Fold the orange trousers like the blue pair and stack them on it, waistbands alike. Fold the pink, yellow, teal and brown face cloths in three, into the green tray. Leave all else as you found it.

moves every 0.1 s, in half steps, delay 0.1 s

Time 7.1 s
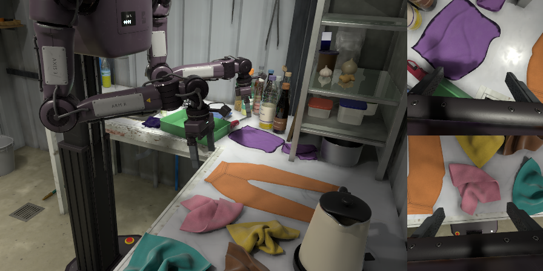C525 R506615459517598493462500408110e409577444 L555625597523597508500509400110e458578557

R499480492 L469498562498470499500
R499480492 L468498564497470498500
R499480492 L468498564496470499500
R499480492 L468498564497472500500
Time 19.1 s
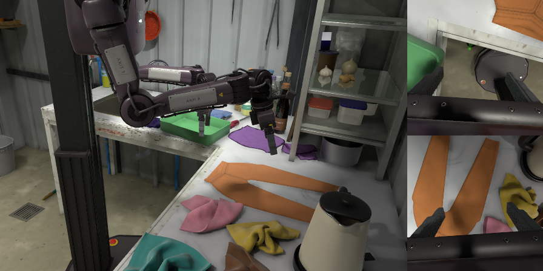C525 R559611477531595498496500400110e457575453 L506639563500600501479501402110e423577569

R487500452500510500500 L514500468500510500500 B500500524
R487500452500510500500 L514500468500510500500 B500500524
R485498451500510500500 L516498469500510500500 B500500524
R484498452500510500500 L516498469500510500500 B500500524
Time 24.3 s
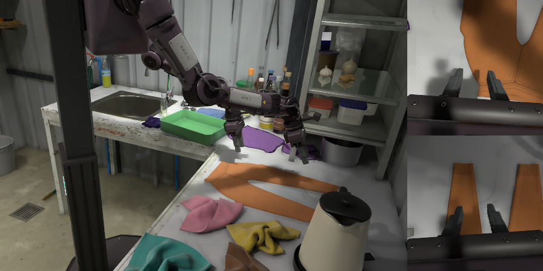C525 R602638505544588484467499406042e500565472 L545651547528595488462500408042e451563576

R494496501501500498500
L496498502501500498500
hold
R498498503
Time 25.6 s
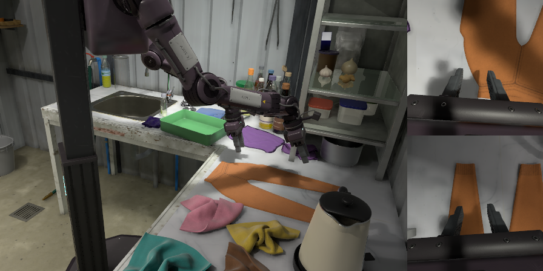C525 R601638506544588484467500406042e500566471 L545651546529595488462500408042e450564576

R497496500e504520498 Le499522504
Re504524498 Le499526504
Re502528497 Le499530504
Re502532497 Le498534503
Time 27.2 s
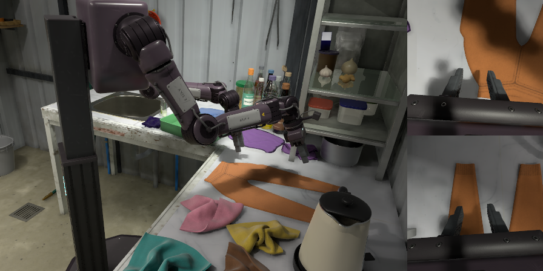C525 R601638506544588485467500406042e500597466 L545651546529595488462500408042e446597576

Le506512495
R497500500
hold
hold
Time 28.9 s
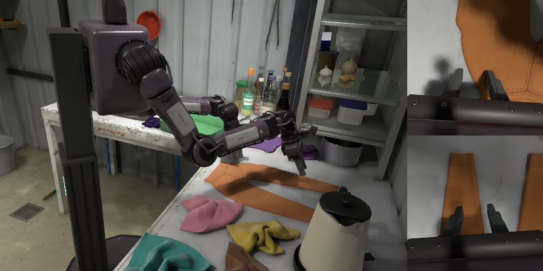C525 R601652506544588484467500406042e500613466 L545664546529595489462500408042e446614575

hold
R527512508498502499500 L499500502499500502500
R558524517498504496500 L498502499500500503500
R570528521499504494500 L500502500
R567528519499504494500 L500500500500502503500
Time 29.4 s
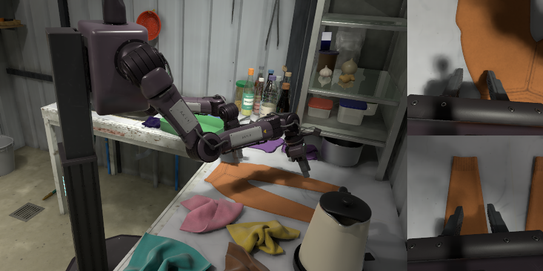C525 R609656508545587483465500406042e508607473 L545665546527596489462500408042e447613575

R561522516498504496500 L498500499
R553520516498504496500 L497500498502500501500
R539516512 L496502502
R516510505 L496504502
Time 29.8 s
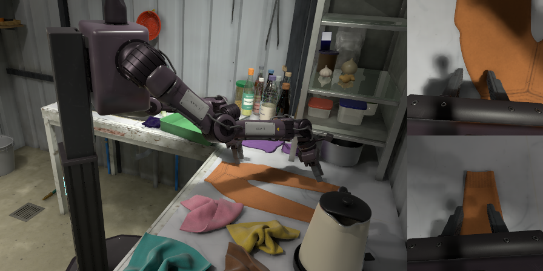C525 R623662512547586480462499408042e518594485 L546665546526596489461500408042e448612575

R502508501500500497500 L497504500
R497508498 L497504500499500502500
R498508499 L497504500
R497510500 L497506500500500500500
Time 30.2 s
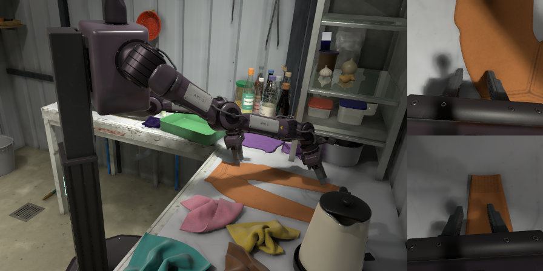C525 R625665512548586479461499408042e519590489 L545667546525596489461499408042e449612575

R496508502 L497506500
R494506498e509474512 L498504503
R491500495e506492499 L497504500
R489502491
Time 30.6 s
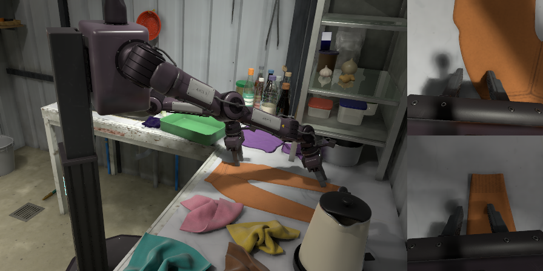C525 R626667512548585480462499408041e521585492 L546668546525596489461499408042e449612575

hold
hold
R491500498500500500497 L496502502500500500497
hold
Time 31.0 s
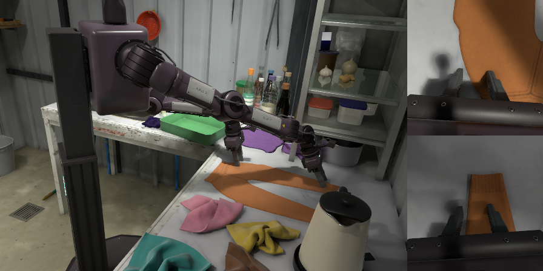C525 R626667512548585479461499408041e522584492 L545668546525596489461499408042e449612575

hold
L497504500500500500497
R491500498502500501497
Re499502494 L498502503502500501497
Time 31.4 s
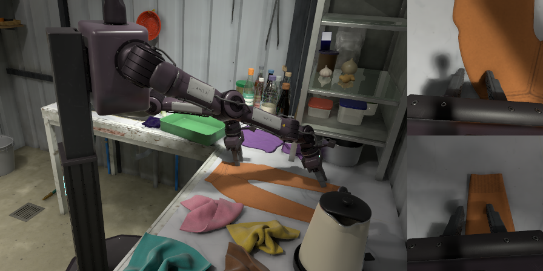C525 R626667512548585479461499408035e522583493 L545668546525596488461499408037e449612575

R491500498500500500497e498508493
Re498504499 L499502502501500498497
R490500500502500501497
L496504502500500500497
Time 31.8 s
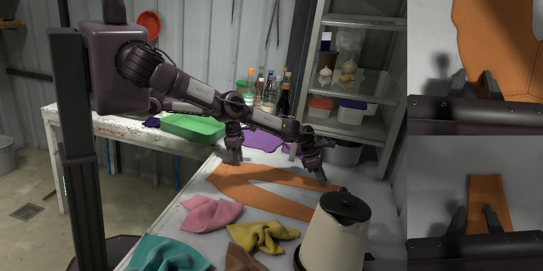C525 R626667512548585479461499408030e522584492 L546668546526596489461499408031e449612575

R490500500500498500497
Re498504499 L496504502502500501497
R491500495500500500497
L498504503500500500497
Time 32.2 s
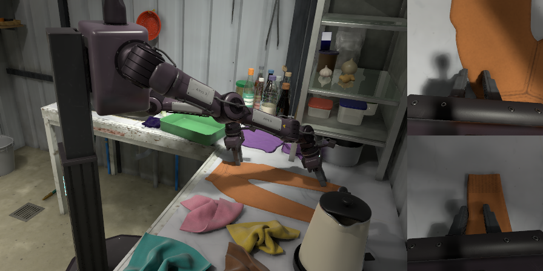C525 R626667512548585480462499408024e522585492 L546668546525596489461499408025e449612575

R491500498500500500497
L496504502502500501497
R491500498500500500497
L496502502501500498497
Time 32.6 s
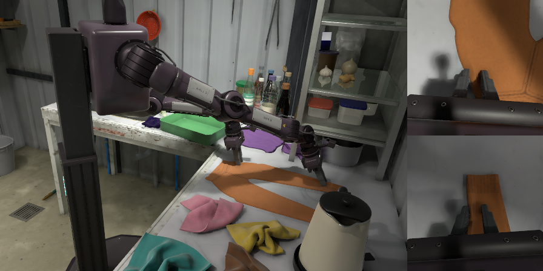C525 R626667512548585479461499408018e522584492 L546668546525596489461499408020e449612575

R490500500502500501497
L498504503500500500497
R491500498500500500497
L496504502502500501497
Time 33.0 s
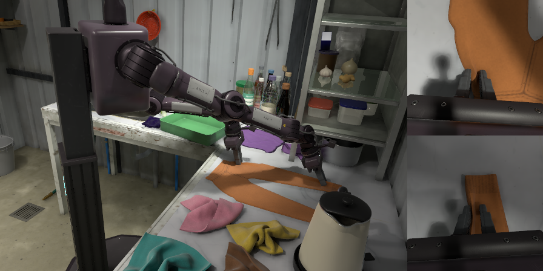C525 R626667512548586480461500408013e522584492 L546668546526596488461499408014e449612575

R491500498500500500497
L497504500500500500497
R491500498500498500497
L496504502502500501497
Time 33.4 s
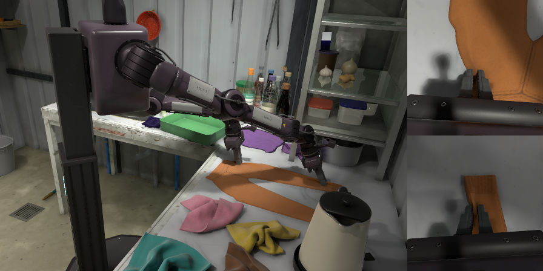C525 R626667512548585479461499408005e522584492 L546668546526596488461499408008e449612575

R491502498500500500497
Re498498503
L498504503500500500500
R490502497 L496504499
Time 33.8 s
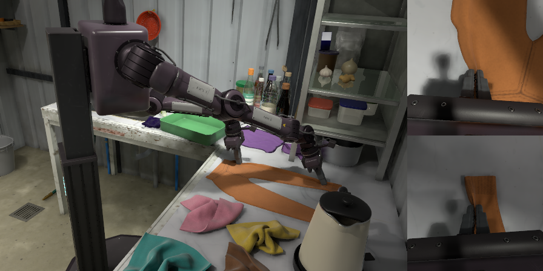C525 R626667512548585479461500408003e522584492 L546668546525596489461500408004e449612575

R491504495502500501500 L495504496500500500507
R489504491502500501507 L494504495
R487504487 L493504492
R487504485 L492504491
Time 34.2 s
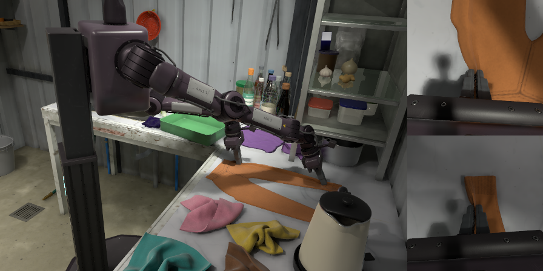C525 R626667512548585480462500408003e521588488 L545668545526596489461500408004e448613575

R487504485 L491504488
R488504486499500502507 L492504491
R487504487 L492504491
hold
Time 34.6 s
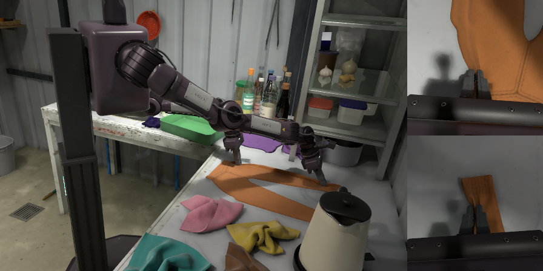C525 R625667510548585480462500408004e520592484 L544668543526596489461500408004e448613574

hold
R492502494
hold
hold
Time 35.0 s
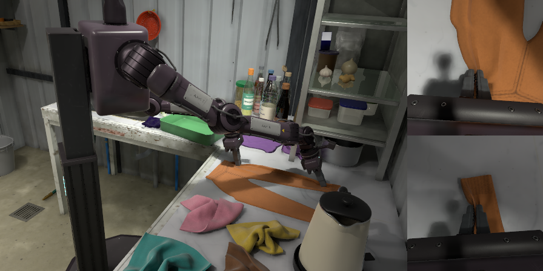C525 R625667509548586480462500408004e519593483 L544668543526596489461500408004e448613574

hold
R492490494500500500490 L495492496498500499490
R491478493 L492480494500500497500e500498503
R491468493 L493470492498500496500e504496505
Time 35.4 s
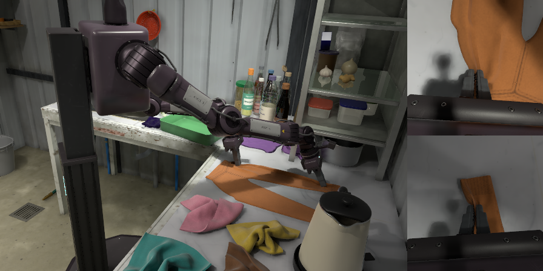C525 R624666508548586480462500408004e518595480 L544666542527596489461500408004e447614574

R489462491 L492470494498500496500e503498502
R487464487 L490472490498500496500e497502498
R486466479 L488472483499500494500e497500498
R484466475 L486472479498500493500e499500502
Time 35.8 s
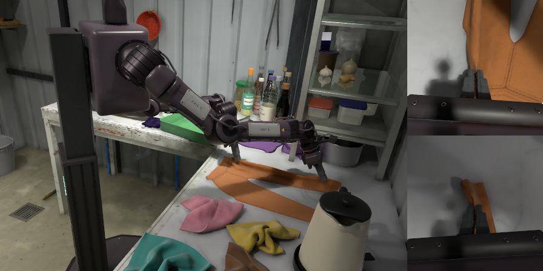C525 R622658505548586480462500408003e516599474 L542660539530594487462500408003e446614574

R484466472 L485472481496500495500e498502499
R484466475 L486472479496500495500e501500498
R484468475 L486472479498500496500e502498501
R482476471 L484480475498500496500
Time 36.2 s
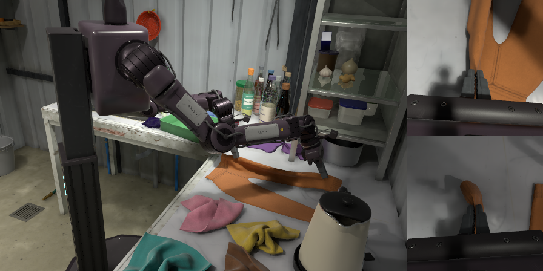C525 R619651499548586480462500408003e513603467 L540654535534593486462500408003e445615574

R480484464 L482486471498500496500e499500502
R479488461500500503500 L480490470498502496500
R479488461 L482490471498502496500
R478486463 L483490469498500496500
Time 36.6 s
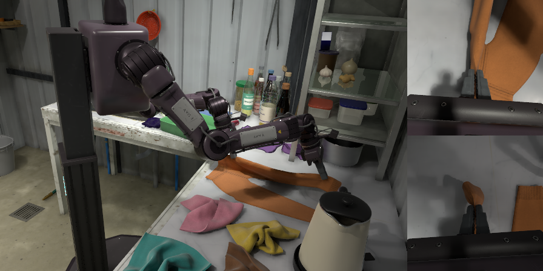C525 R615648491547586481462500408003e508606461 L536651528537592484461499408003e443616573

R479488466 L484490472498500496500
R487492480 L488494483
R495496494
hold
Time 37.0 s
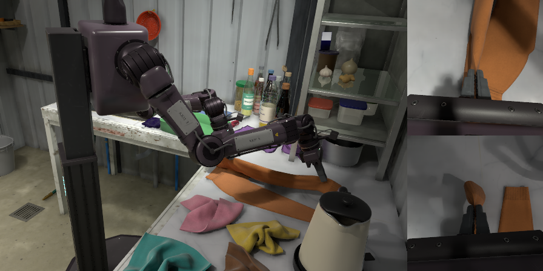C525 R613647486547586480462500408003e505608458 L534650524538591483461499408003e442616573

hold
hold
hold
R496496499 L494496501
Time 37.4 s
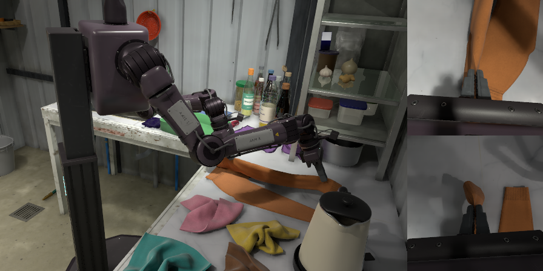C525 R613647486547586480462499408003e505608458 L534650524538591483461499408003e442616573

R494496501 L493496502
L493498502
hold
R497498500502500501500
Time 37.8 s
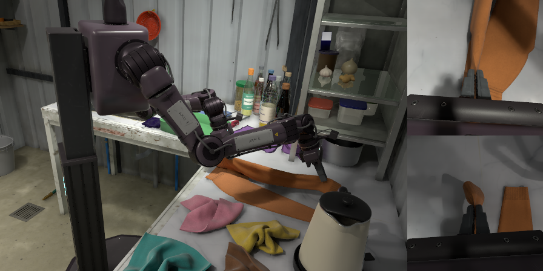C525 R612647486547586480462499408003e505608458 L533650524538591483461499408003e441617572

hold
hold
hold
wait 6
R489502484 L493502489
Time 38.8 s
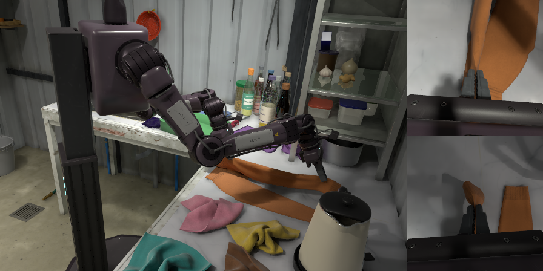C525 R612647486546587481462500408003e505608459 L534650524538591483461499408003e441617572

R480506470502500501500 L486506479
R477510462500500503500 L482508474
R475510463500500503500 L482506474
R477508464500502503500 L482506474
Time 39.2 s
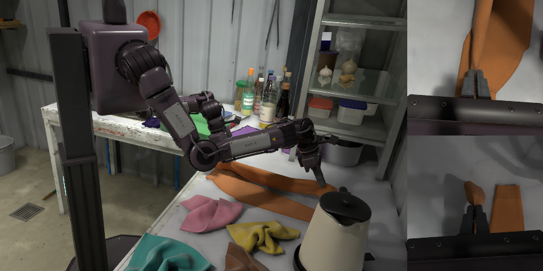C525 R608649478545588481462500408003e500611455 L531652519538591483461500408003e440617573

R480510467500502503500 L484508475
R482514471500500503500 L484512478
R484520475 L487514480
R484522478502500501500 L487516480
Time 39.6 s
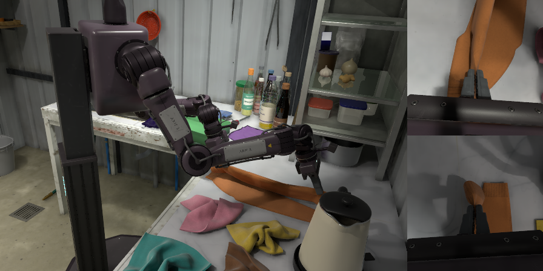C525 R605653471543589482462500408003e496613453 L528655513538591483461499408003e440617573

R484522478502500504500 L486518482502500501500
R484520478 L486518482
R484520478500500503500 L486516482
R486522479 L487518485
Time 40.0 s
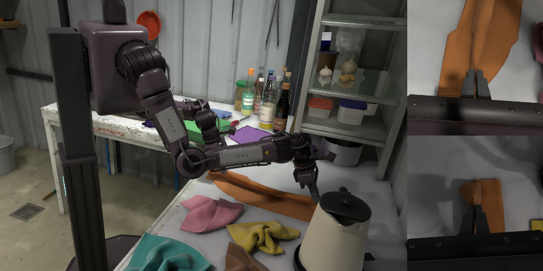C525 R602658466541590483462500408003e493615452 L526659509538591484461500408003e441617574

R486522482502500501500 L488520486
R486522482502500501500 L490522487
R487520485 L490520487
R490512490 L492510491
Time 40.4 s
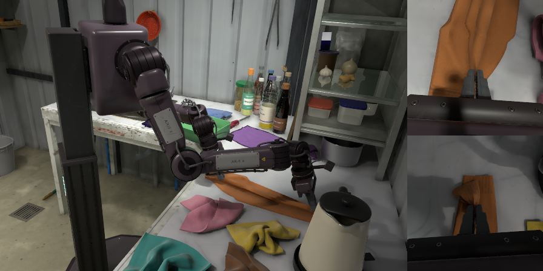C525 R599664462540590484462500408003e490616451 L524664506538591484461500408003e441617575

L496502499
hold
hold
hold
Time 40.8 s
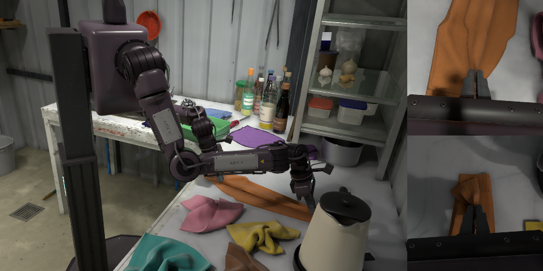C525 R599664462540590484462500408003e489616450 L524665505538591484461500408003e441617576

hold
Le513494500
L498498499e527486508
Le533480513
Le533476513
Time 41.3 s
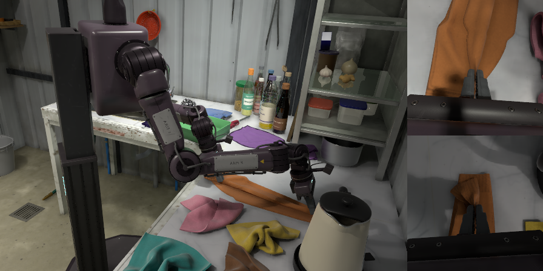C525 R599664461540590484462500408003e489616450 L524665505538591484461500408003e445614578

R497498500500500500531 L496498502499500502531e527480511
Le515490504
hold
hold
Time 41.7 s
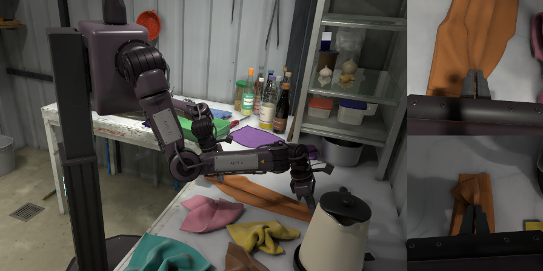C525 R599664461539590484462500408012e489616450 L523665505537591484461499408003e449612580

hold
hold
hold
hold
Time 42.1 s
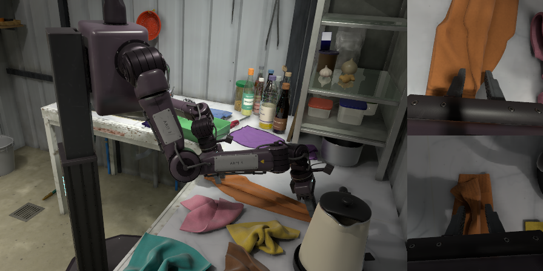C525 R599664461539590484462500408034e489616450 L524665505537591484461499408034e449612580

R497496500 L497498498
R495496496 L496498495
R493496492 L493496492
R493496487 L491496488
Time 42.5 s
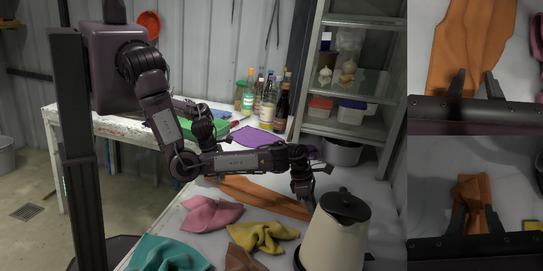C525 R599664461540590484462500408034e489616450 L523664504537591484461499408034e449612579

R491498483 L489496484
R489498481 L489496481
R489496481 L490496480
R487494480 L489496481
